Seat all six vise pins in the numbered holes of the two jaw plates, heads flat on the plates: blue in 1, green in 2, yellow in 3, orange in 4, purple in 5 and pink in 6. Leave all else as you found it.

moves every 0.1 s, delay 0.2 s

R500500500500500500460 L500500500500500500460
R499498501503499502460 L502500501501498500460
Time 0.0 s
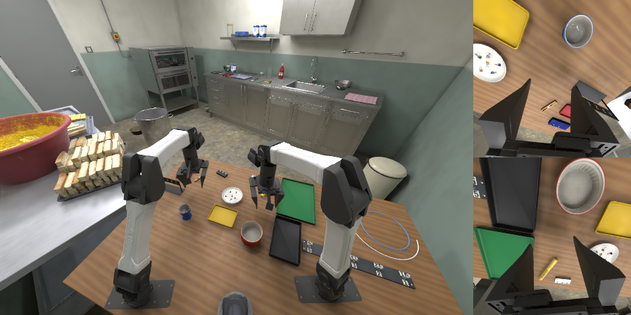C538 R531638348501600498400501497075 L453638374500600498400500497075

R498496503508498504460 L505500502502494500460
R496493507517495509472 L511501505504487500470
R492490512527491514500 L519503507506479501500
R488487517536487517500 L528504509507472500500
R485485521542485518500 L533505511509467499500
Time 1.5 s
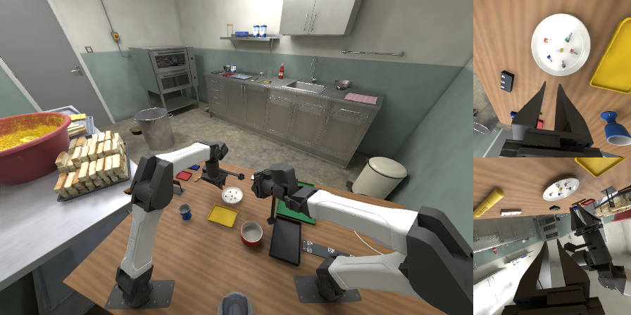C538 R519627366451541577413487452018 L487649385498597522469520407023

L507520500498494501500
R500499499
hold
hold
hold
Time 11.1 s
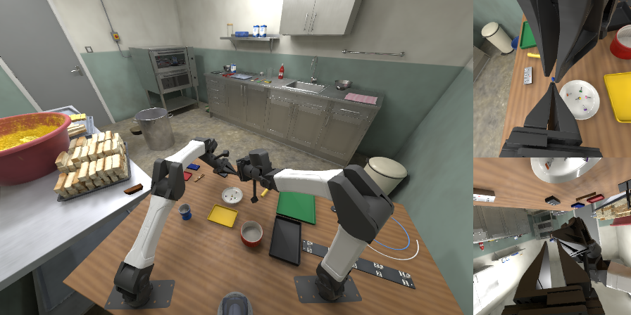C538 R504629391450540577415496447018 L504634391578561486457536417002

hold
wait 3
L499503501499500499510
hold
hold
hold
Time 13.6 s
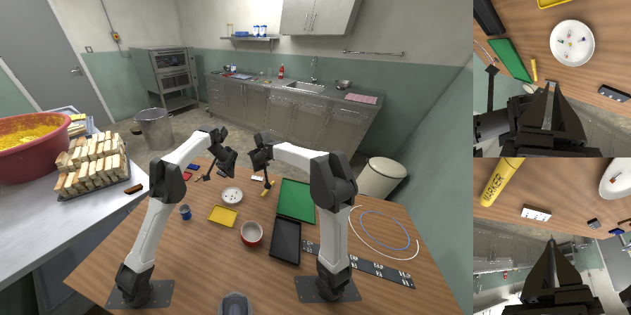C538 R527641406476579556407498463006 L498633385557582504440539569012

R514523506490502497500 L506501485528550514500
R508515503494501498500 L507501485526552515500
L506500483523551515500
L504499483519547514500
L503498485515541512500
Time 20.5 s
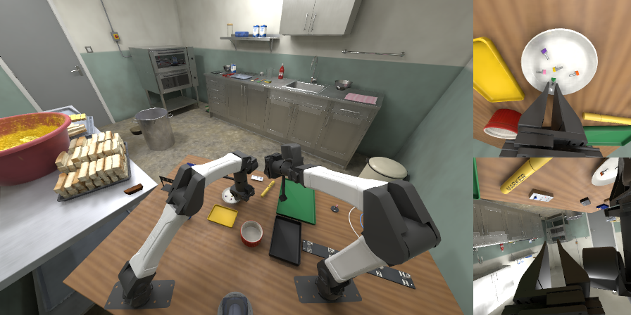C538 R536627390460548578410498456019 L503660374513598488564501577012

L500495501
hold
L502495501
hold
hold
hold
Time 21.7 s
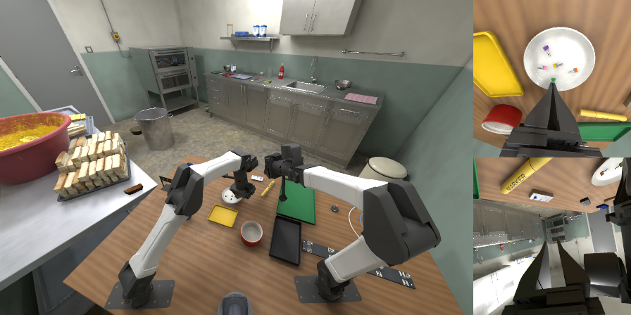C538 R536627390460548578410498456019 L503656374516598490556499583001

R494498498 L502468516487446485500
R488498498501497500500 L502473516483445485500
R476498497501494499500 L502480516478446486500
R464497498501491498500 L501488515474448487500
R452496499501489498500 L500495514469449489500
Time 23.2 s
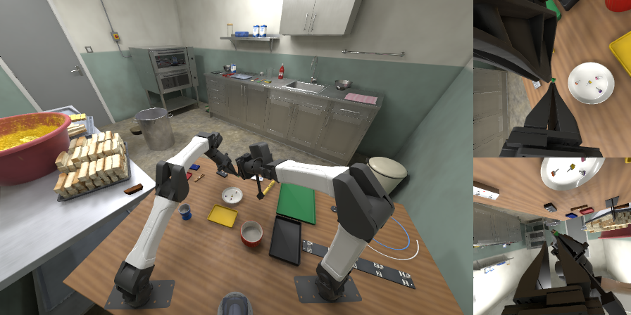C538 R505628389445550567423502436019 L504634390571570492438556445001

L499489504483487498500
L499486503493493498500
L499486502
hold
hold
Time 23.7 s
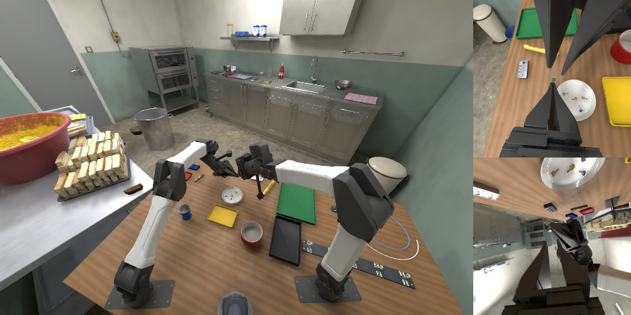C538 R505628389445550567423501436019 L504637392575564484461523411001

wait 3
R498505503499501500500
R498509505499502500500
R497512506498503501500
R497512507499503501500
R496511505499502501500
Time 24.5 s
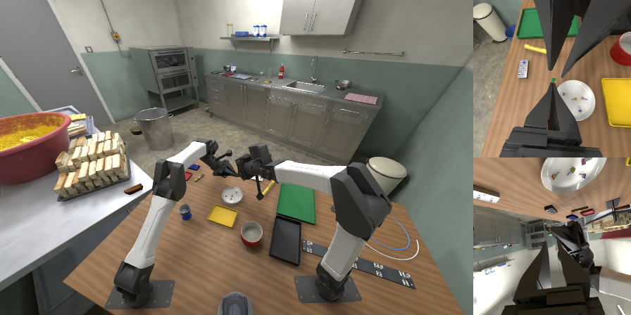C538 R505630389446551567422501437019 L504637392575564484462523410001

R498510504499502501500
hold
hold
hold
hold
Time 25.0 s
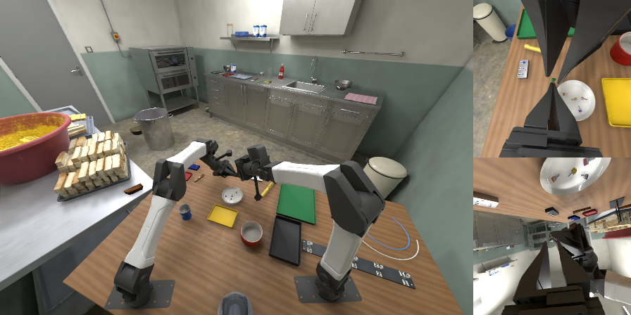C538 R504633391447551567421499439019 L504637392575564484462523410001

hold
R500507500500500499500
R500508500500499498500
R500509500
R500508499
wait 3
R500506499499499499481
hold
R499506499
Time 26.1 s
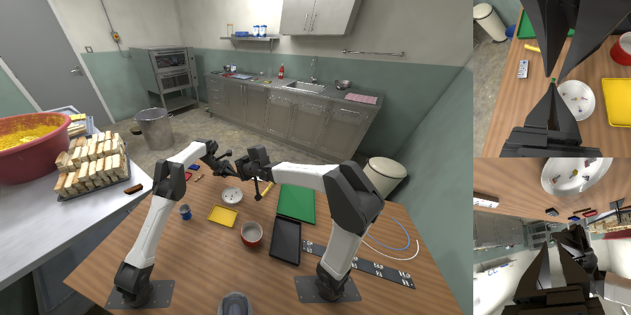C538 R504633391447551567421500438019 L504637392575564484462523410001

hold
hold
hold
L499489501501499498510
hold
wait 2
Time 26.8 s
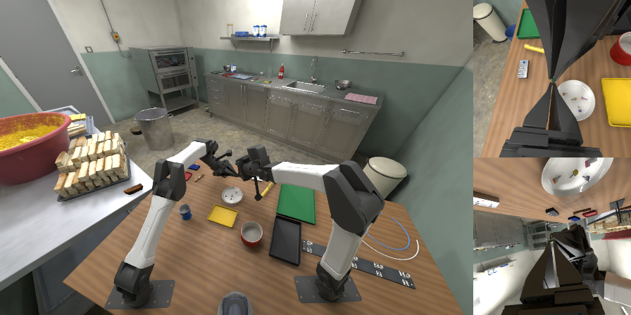C538 R504633391447551567421500438006 L504637392575564485462523410011

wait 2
L495488501502499499500
L489487502505499501500
L481486502512501506500
R500506499499500499500 L476487501520505511500
R503504502498501498500 L478490497529512517500
R509503506497503498500 L484495493534519522500
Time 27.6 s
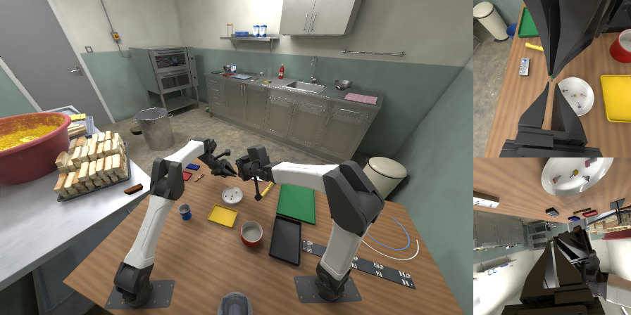C538 R504633391447551567421500438006 L501635392573567488461526412011

R516507512493506495500 L489499492536523526500
R525511520489509493500 L497500489535527528500
R533516527486512491500 L503501486532530528500
R538519529483514490500 L505501484529532529500
R540524530482514489500 L506500485525530527500
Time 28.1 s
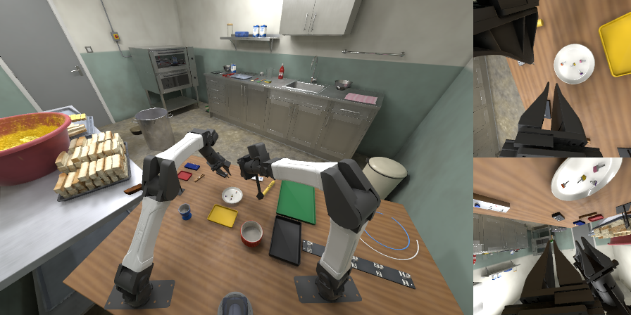C538 R510636395456561565417499444006 L494635389541591512422541453011

R539527529482513489500 L506499488521527524500
R535530525483512490500 L505497492515520517500
R530531519485510492500 L504495494510513511500
R521528512489507494500 L504494496506507505500
R513522507493505496500 L502494499504503502500
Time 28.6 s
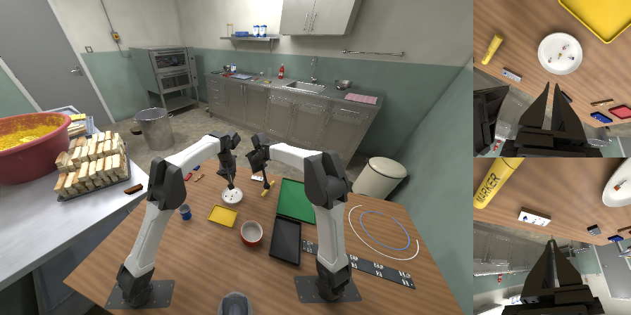C538 R525645407477581555409501460006 L497638384514595529401516498011

R507514504496503498500
hold
hold
hold
hold
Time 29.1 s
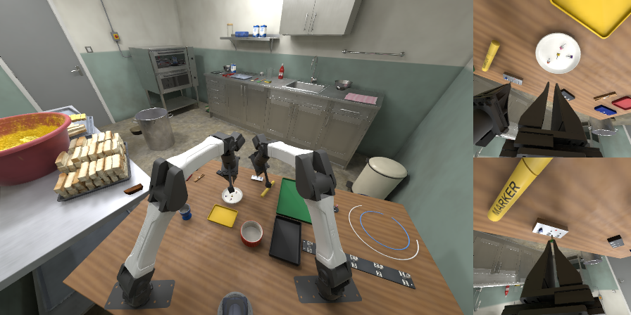C538 R531653411484587548406502465006 L497638383511594531401511504011

hold
hold
R502506500498500499500
R501508500498499499500
R501509499499498498500
R502508499
R503508499499499499500
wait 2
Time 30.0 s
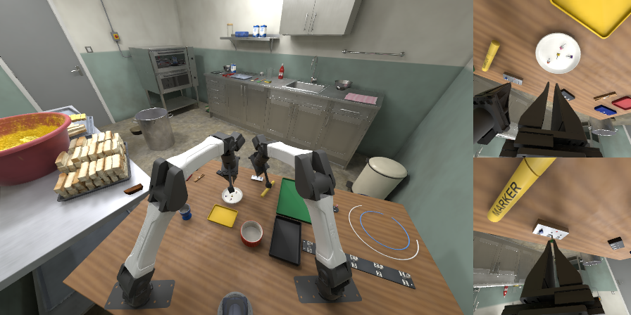C538 R531654411484587547407503463006 L497638383511594531401511504011

R501507498
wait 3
R501511497497500499500
R502515495496500499500
R503518494495500498500
R501519493495500498500
hold
R503518496
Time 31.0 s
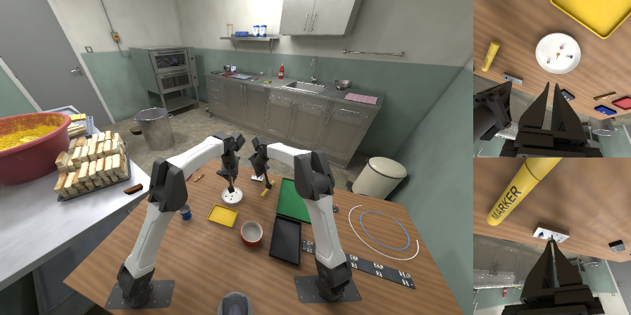C538 R530655410484587546407503463006 L497638383511594531401511504011

R502518496
R500519497
R501519497495500499500
R501515497496500499500
R500510497
hold
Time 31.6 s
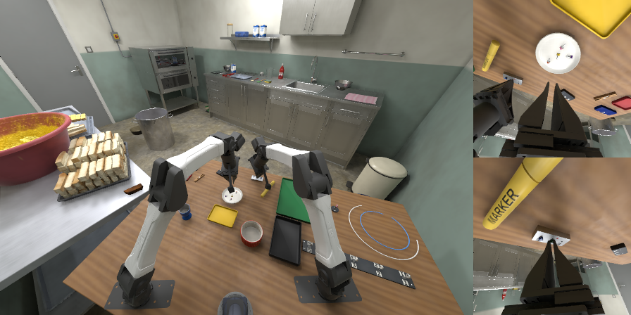C538 R530658411485588545407503463006 L497638383511594531401511504011

hold
hold
hold
R500503499499500500510
R500496500501500500500
R500495500
R501495500
R499495499501500501500
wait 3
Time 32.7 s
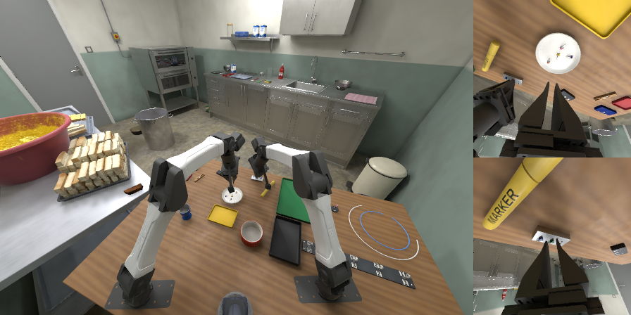C538 R530657411485588545407503463016 L497638383511594531401511504011

R500488499502500501500
R500480497504500502500 L501494500
R498468493508499504500 L500500501500500500500
R497460489512498506503 L500508501498500502500
R493453482516497509500 L501520501495500503500
R488453474519496510500 L500532503493499505500
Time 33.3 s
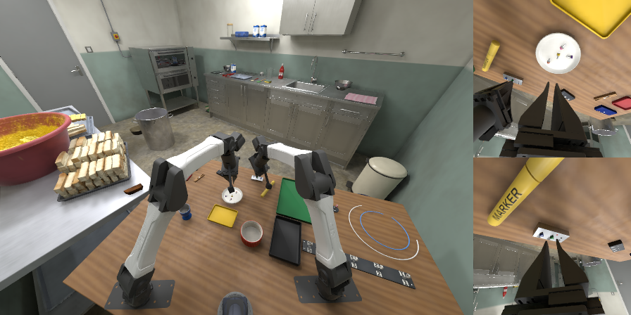C538 R530653409483586548407503463016 L497638383511594531401511504011

R486456467522494512500 L500541501491499506500
R485462464522493513500 L499542500491499506500
R487469465521493513500 L499533499493499505500
R489475468518494512500 L499522500
R491482474514495509500
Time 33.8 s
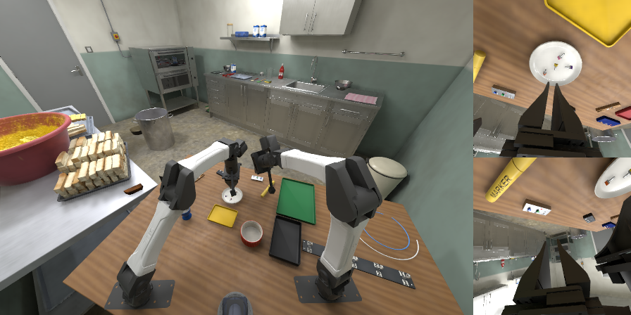C538 R526634398467564569410500457019 L497651383505597522400504503011

R493487482510496507500 L500507501
R495492490
hold
hold
R497497497
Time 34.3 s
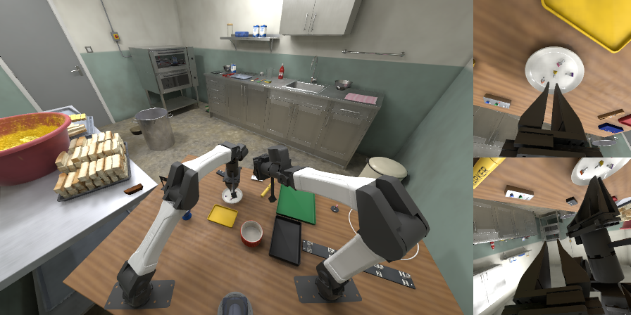C538 R523626388455544578413499451019 L498655383503598520400503502011

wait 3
L498511500498498502500
L498516500497497503500
L497518500497497503500
L496516501498496503500
L497512500
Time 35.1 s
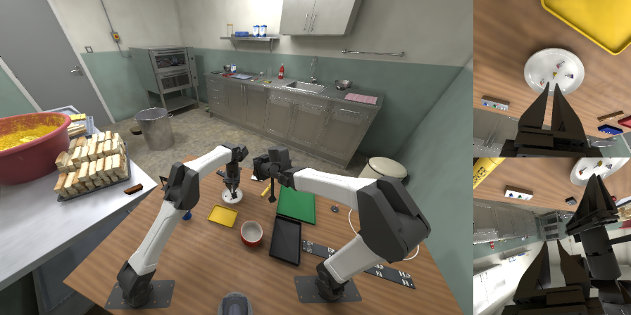C538 R523626388455544578413499451019 L498657383502598518400501501011

L497511500499497502500
L497511500
hold
hold
L497509500499499502500
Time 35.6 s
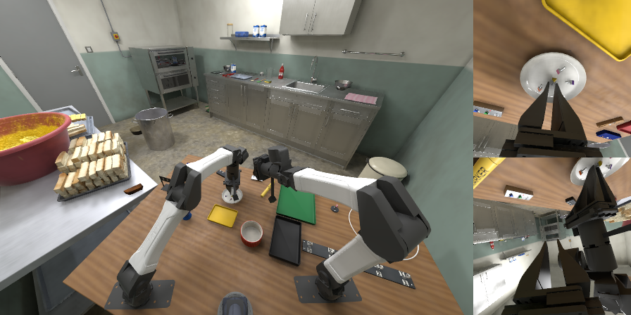C538 R523626388455544578413499451019 L497660383500599517400500498011

hold
hold
L500501501500499501488
L502495501501500499500
L501495502
hold
hold
L501500501501500500512
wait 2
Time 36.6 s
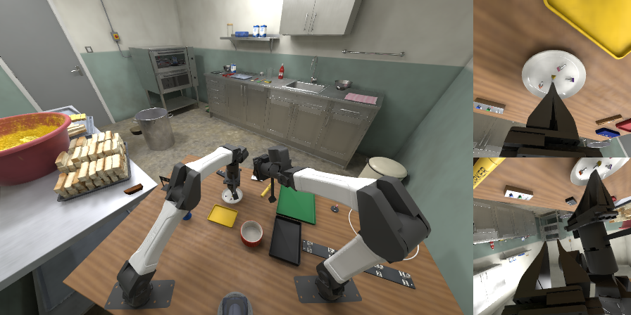C538 R523626388455544578413499451019 L498659383500598518400501498000

hold
L500500500500500500500
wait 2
L500493501501500499500
L499487502502499499500
L499483502503499498500
L499480502
L499480502
L499485502503499498500
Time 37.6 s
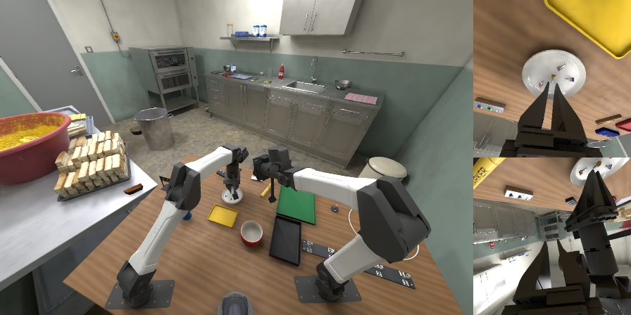C538 R523626388455544578413499451019 L497657383501598519400502497012

hold
L499490502
hold
hold
hold
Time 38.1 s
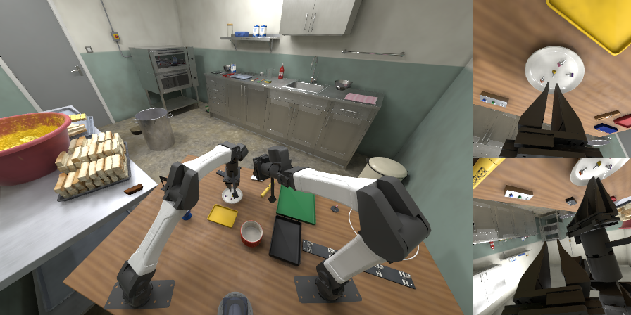C538 R523626388455544578413499451019 L497655383502598520400502497012

L499499501500498500500
L498506500499497501500
L498513500498495502500
L497519500497495503500
L496523500496496503500
L498520499497497503500
L498513500
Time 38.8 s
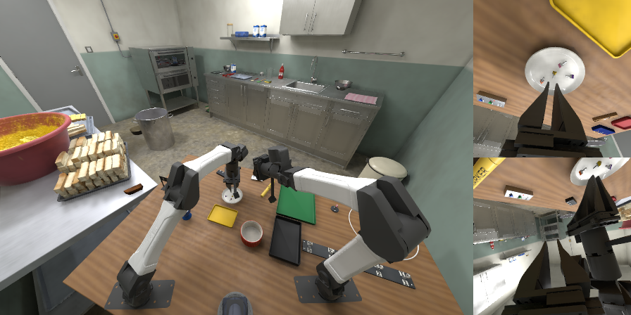C538 R523626388455544578413499451019 L497658383500598519400501493012

hold
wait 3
L500501502500499500488
L501496502501500499500
L501496502
L500497502
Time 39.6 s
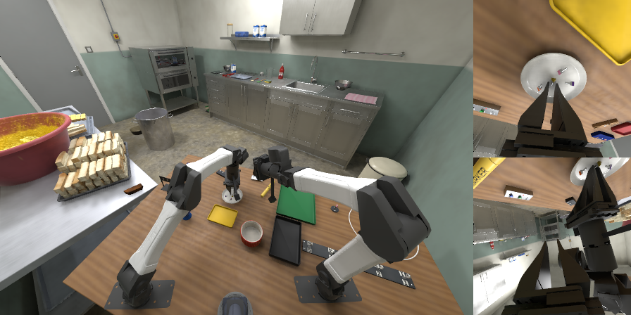C538 R523626388455544578413499451019 L497660383499599517400501492003

hold
hold
hold
L501490501502499498500
L502481502502498496500
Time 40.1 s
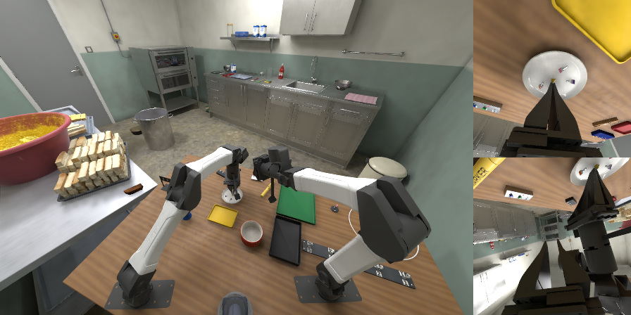C538 R523626388455544578413499451019 L498659383499598517400501492002

L502470502501494490500
L502462504498489484500
L501457507494481477500
L501459509488476473500
R494497498501498500500 L502464509482473470500
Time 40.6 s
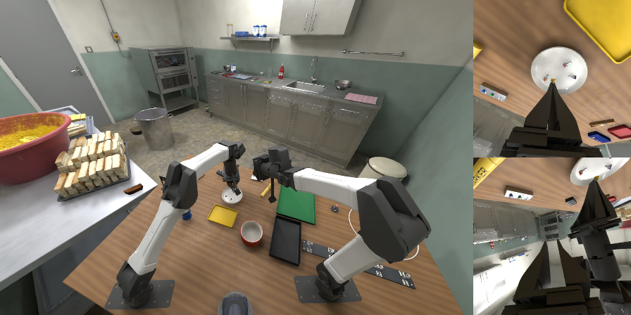C538 R523626388455544578413499451019 L499652384511598516402513482002

R488497498501496499500 L503468509477473469500
R475495498501493498500 L503471509474474469500
R463495499501490498500 L504477509471476471500
R455498501500489497500 L503487509468479474500
R456504501499489495500 L502497508469483478500
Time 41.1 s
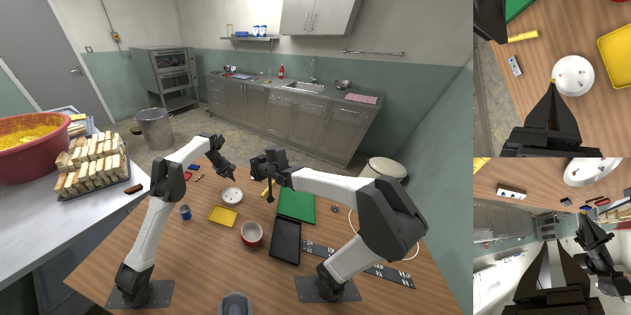C538 R517626387452544575416500446019 L500638388553585498433539437002

R465509502498492495500 L500501507475487484500
R478510503 L499501505483492490500
R489508502499498498500 L499503502490496495500
hold
hold
